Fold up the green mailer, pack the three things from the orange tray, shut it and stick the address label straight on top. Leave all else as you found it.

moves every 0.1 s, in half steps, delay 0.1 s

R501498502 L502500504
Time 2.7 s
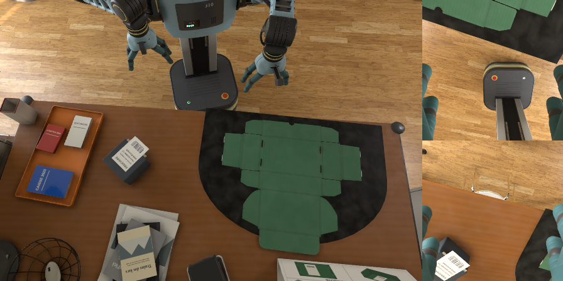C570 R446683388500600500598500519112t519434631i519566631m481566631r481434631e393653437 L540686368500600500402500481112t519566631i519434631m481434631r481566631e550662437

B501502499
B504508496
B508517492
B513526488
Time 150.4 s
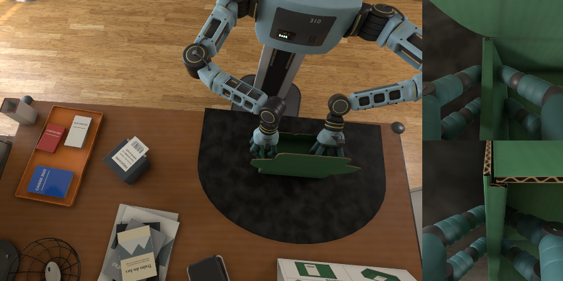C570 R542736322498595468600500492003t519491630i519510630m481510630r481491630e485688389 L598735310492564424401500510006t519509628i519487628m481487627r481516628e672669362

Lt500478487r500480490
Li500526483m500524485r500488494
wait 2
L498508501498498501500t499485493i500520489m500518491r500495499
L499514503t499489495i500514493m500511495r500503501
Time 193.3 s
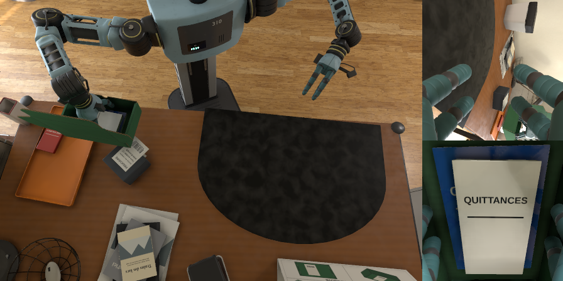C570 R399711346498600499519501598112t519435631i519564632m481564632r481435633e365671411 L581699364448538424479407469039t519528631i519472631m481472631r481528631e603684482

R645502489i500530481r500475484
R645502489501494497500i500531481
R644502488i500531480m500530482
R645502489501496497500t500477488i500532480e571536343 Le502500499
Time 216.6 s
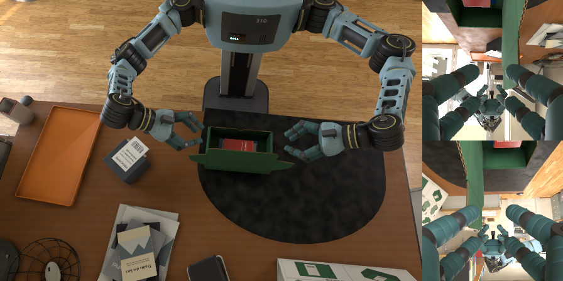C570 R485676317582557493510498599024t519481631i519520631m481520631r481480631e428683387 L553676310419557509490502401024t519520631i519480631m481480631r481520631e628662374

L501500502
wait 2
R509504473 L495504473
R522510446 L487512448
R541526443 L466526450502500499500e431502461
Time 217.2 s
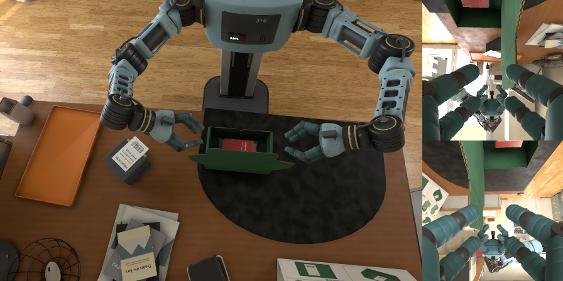C570 R486676315582557493510498599024t519480631i519520631m481520631r481480631e429682386 L553676308419557509490502401024t519520631i519480631m481480631r481520631e627662373

R557538462 L450538472
R558538486 L445538497
R552530501 L451530509
R533520503 L469520509
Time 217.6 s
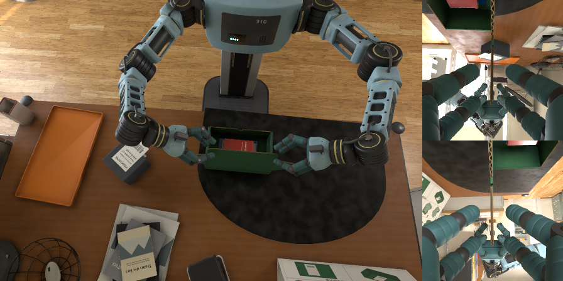C570 R495682308582557494510497600024t519480631i519520631m481520631r481480631e436682381 L545682303419558510490503401024t519520631i519480631m481480631r481520631e618663368

L485512505
R504504500
hold
hold
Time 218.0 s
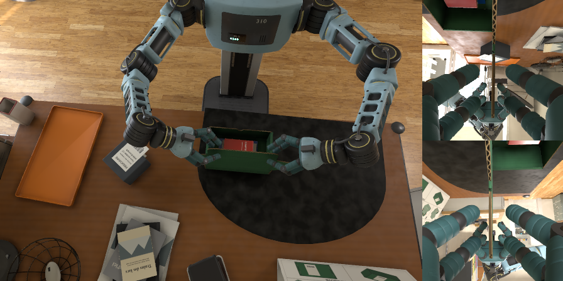C570 R498684308582557493510498599024t519480631i519520631m481520631r481480631e437684380 L542684303419558510490503401024t519520631i519480631m481480631r481520631e617664368

hold
hold
L500498504
L500496504
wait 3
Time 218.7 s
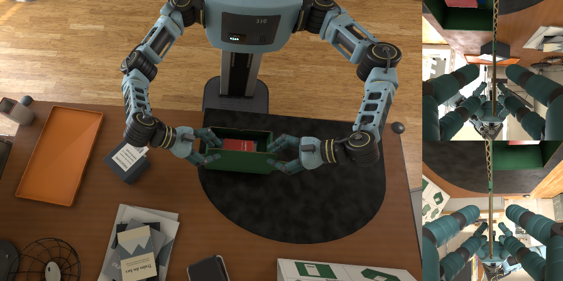C570 R498684308582557493510498599024t519480631i519520631m481520631r481480631e437684380 L542684304419558510490503401024t519520631i519480631m481480631r481520631e618664368

hold
Rt500504500i500494500m500496500r500506500 Lt500494500i500504500m500505500r500495500
hold
Rt500505500i500494500m500496500r500506500 Lt500494500i500504500m500505500r500495500
Rt500505500i500494500m500496500r500506500 Lt500494500i500504500m500505500r500495500
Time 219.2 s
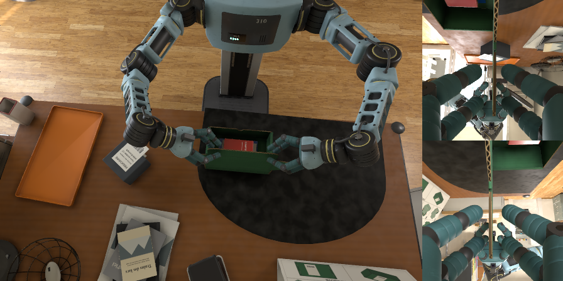C570 R498684308582557493510498599016t519484631i519516631m481517631r481485631e437684380 L542684304419558510490503401016t519515631i519483631m481484631r481516631e618664368

Rt500505500i500494500m500496500r500506500 L500500504498500501500t500494500i500504500m500505500r500495500
Rt500505500i500494500m500496500r500506500 Lt500494499i500504500m500505500r500495500
Rt500505500i500494499m500496500r500506499 Lt500494499i500504500m500505500r500495500
R502498504496500500500t500505500i500494499m500496500r500506499 L502498504496500500500t500495500i500504500m500505500r500495500
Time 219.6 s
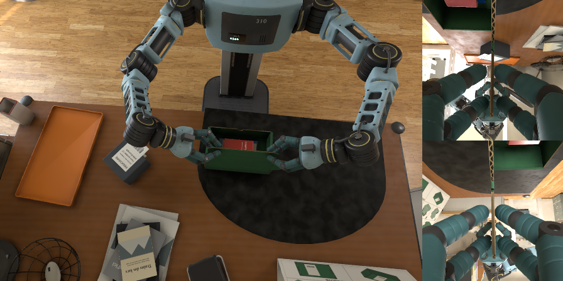C570 R498684308582557493510498599005t519489631i519510631m481513631r481490631e437684380 L542684304419557509490502401006t519509631i519487631m481488631r481512631e618664368

R501500511475500504500t500505500i500499499m500496500r500504500 L501500511476500501500t499500500i500504500m500505500r500495500
R501502520452500507500t501500500m500496500r500499500 L501502520453500504500t500501500i500504500m500500499r500495500
R503504528434500507500t500502499i500495498m500498499r500504498 L503504528436500506500t500498499i500501500m500502499r500499500
R504506529429500507500t500505497i500487495m500493497r500511495 L504504529429500507500t500493497i500506497m500508496r500493496
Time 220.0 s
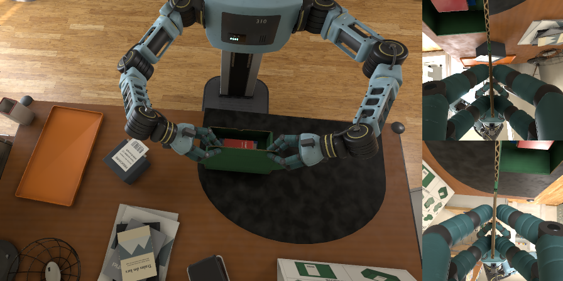C570 R498684310581557483510515598001t519493631i519510632m481509631r481492632e433686383 L542684305418557500490485402002t518507631i519490631m481491631r481508632e623664371

R503510528428500508500t500509496i500482493m500487494r500517492 L503508528428502508500t500490496i500513494m500514494r500486493
R503514523428500508500t500509496i500480491m500487494r500519491 L503512523428502508500t500489495i500517492m500516493r500482491
R502516521426500508500r500519490 L503516523428502508500i500517492m500514493r500482491
R502520521426498508500i500481491r500519491 L502518521428500508500e551530548
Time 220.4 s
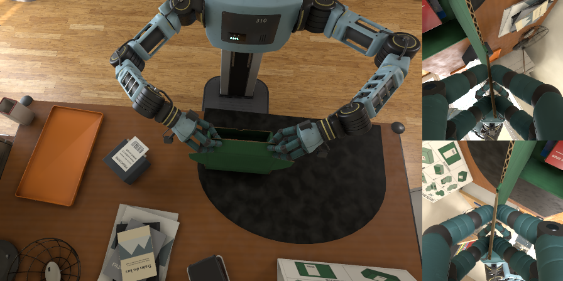C570 R498685314578548460509554583000t519495630i519509632m481506630r481492632e423693393 L542685309416548477491445417000t518504630i519490631m481494630r481508631e636668379

R500522518426498508500m500490495 L503522519428500508500
R501526515428498508500 L502524517428500508500
R500528513428500508500 L503526514429500507500
R501528511428500508500 L502528513429502507500
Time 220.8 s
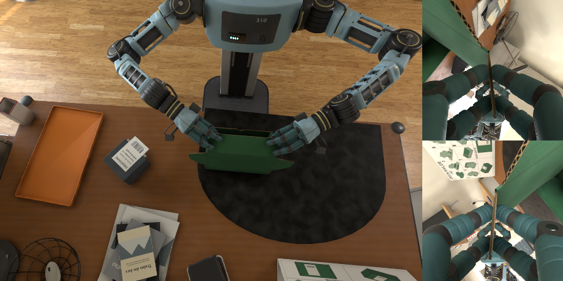C570 R499688316577530443505585553000t519495630i519509631m481506630r481492632e417700404 L543688312414530459495415448000t519504631i519491631m481494630r481508631e644673387

R500530509428500508500 L500528509429502507500
R500530504428500508500 L498530505429502507500
R501530502429500507500 L497530504432500508500
R500530500432500508500 L498528501435500508500
